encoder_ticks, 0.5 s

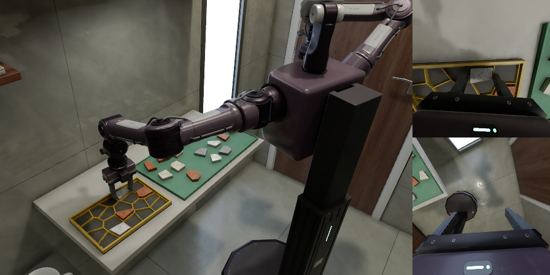R joints 8 134 5 122 -74 44 128, 355 -365 313, 0 0 -100, 0 -100 0, 110. L joints 86 92 -105 86 -71 2 -89, 347 575 27, -1 0 -100, 12 -99 0, 58. Torso joints 749. Base. Camera -572 862 908, 67 -48 -56, -56 -82 3
2135,3572,2110,3441,1207,2543,3505,110,3023,3090,857,3026,1236,2066,1041,58,749,0,0,2048

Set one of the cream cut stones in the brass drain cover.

2134,3573,2110,3440,1208,2543,3505,110,3043,3089,897,3086,1178,2044,1184,67,749,0,0,2048
